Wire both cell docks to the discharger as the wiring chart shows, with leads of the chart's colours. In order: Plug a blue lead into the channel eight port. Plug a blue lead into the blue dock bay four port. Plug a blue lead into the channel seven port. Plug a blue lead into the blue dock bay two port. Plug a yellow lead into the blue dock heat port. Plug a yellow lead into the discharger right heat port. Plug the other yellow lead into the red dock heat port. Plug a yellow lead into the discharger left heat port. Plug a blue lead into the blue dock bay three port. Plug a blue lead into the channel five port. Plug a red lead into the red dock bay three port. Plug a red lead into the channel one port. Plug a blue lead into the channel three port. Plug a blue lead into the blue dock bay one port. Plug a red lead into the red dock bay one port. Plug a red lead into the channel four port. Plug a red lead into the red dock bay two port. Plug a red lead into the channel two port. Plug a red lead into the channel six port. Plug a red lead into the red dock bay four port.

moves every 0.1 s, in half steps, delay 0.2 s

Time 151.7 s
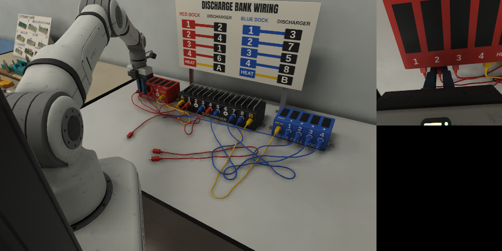C534 R441630511499600498584500445012e440532428

hold
R502500504
R499500497
hold
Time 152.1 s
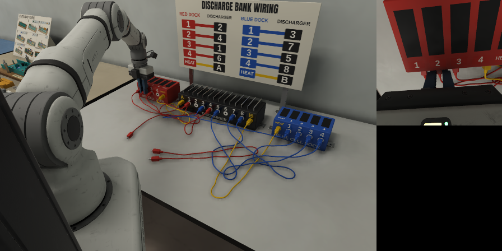C534 R442630512499600499584500445012e440533428

R498500496
hold
hold
R498500496499500502514
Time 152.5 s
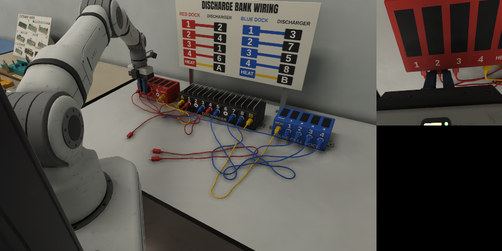C534 R442630512500600500584500445012e440531428

hold
hold
hold
hold
hold
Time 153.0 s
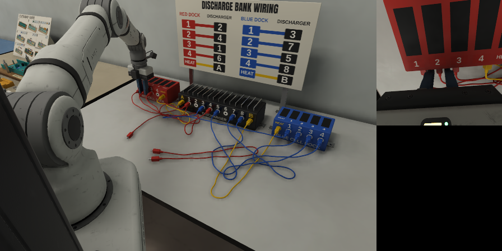C534 R442630512500600500584500445026e440531428

R499488497
R498470496
R494454482500496500500
R492448463500488500500
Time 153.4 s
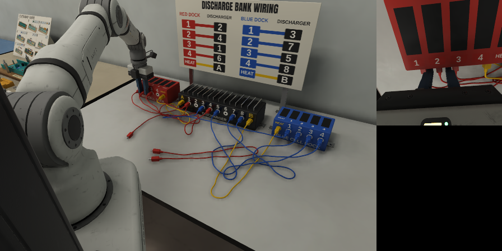C534 R442628512499600500584500445026e440529427

R494458445500464500500
R496480432500432500500
R497500428500408500500
R496506432500398500500
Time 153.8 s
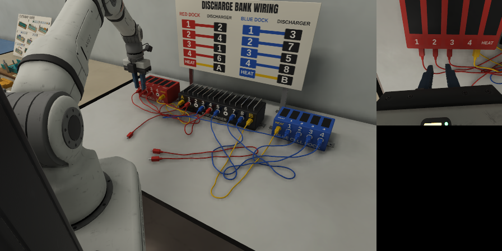C534 R440620500500600500597500476026e439513422

R497504435500396500500
R499504436500394500500
R497506435500394500500
R496506437500394500500
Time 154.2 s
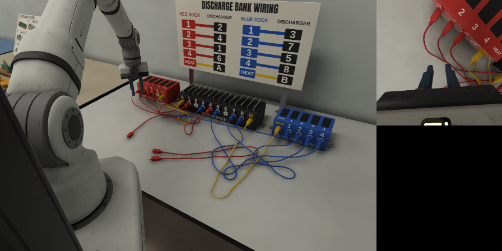C534 R440621488500600500592500539026e439502417

R498506438500394500500
R498504438500394500500
R499504436500396500500
R497504435500396500500
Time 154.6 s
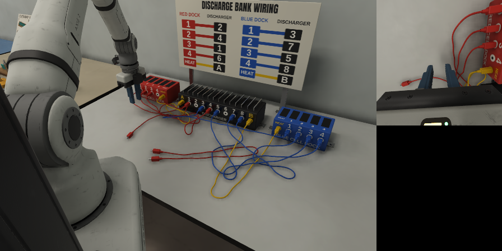C534 R439622475500600501542500591026e438495412

R499506436500394500500
R498506438500394500500
R498506438500394500500
R496506437500394500500
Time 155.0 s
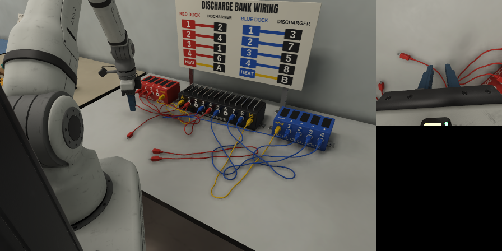C534 R439623463500600500470499595026e438489407

R498506433500396500500
R499506429500400500500
R498506433500420500500
R497504442500450500500
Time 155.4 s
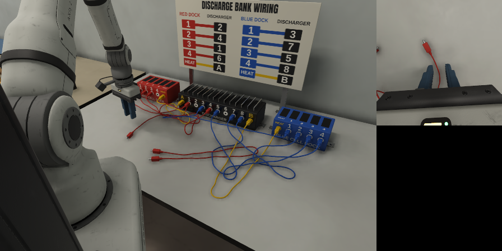C534 R438625449500600500414500551026e438484403

R498502461498478499500
hold
hold
R500500500
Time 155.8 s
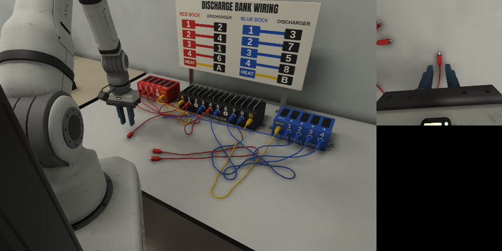C534 R438625441500600500405500530026e438482401

hold
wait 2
R501514503500502500500
R501532503500504500500
R499550502500506500500
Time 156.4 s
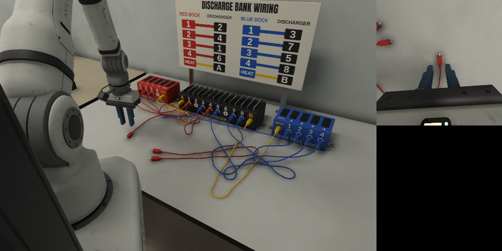C534 R438626441500600500405500531026e438482402

R499556502500506500500
R499548502
R500534500
R500518500
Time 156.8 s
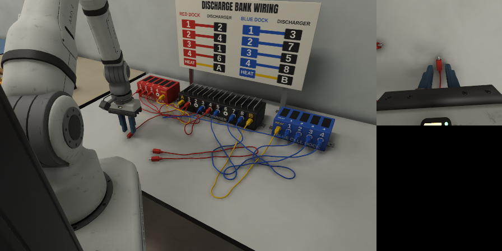C534 R438636441500600499406500534026e438490408

hold
hold
R500498500502500501474
hold
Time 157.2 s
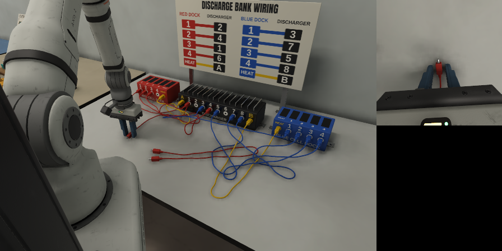C534 R438639441500600500406500534026e438492410

hold
hold
hold
hold
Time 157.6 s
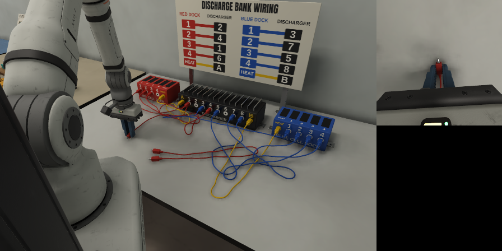C534 R438638441500600500406500534012e438491410

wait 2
R506480501
R513458506500504500500
R523436512500528500500
R531430514498556499500
R541440520498584499500
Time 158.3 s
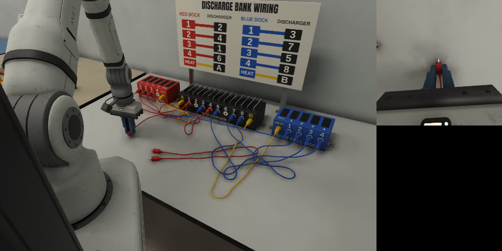C534 R440633442500600500407500536012e439486405

R548458522498600499500
R553478525500606500500
R554488526500608500500
R556496527500608500500
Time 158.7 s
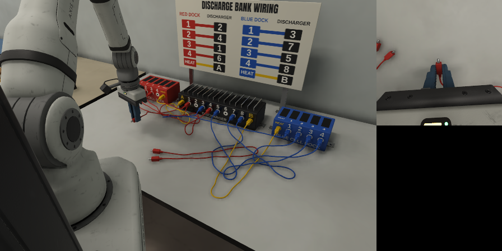C534 R448622446500600500444500583012e445482401

R558500528498608499500
R558502528498608499500
R558500528499608497500
R557500525501608498500
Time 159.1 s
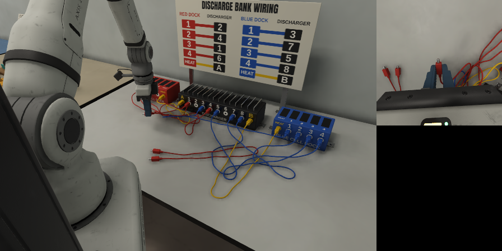C534 R459622452499600500516501599012e451485402

R556500527501608498500
R558500528500610500500
R556500527500608500500
R557502525500608500500
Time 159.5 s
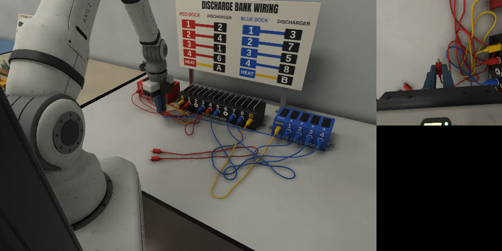C534 R471622457500600500580500560012e458488404

R559500526498608499500
R562500528498608499500
R565502532501602498500
R564514534501574498500
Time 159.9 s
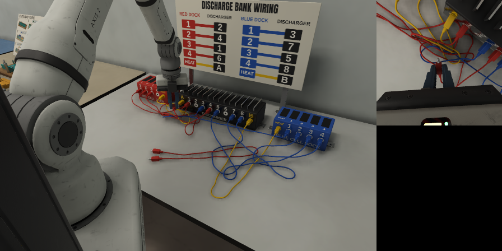C534 R483622463500600499599500488012e464493406

R561528535500542500500
R543538529500516500500
R522536518
R506520506
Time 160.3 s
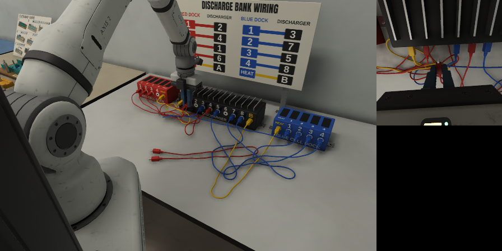C534 R495626470500600499584500446012e471502410

R502508501
hold
hold
hold
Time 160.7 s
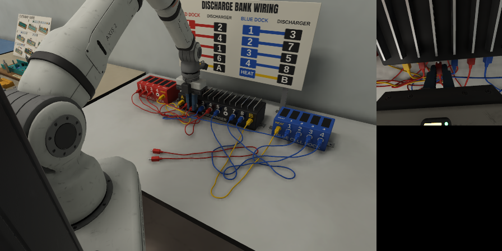C534 R497630471500600500584500446012e472504411

R501500503500502500500
R503500507
R505500510
R508500514
R510500515
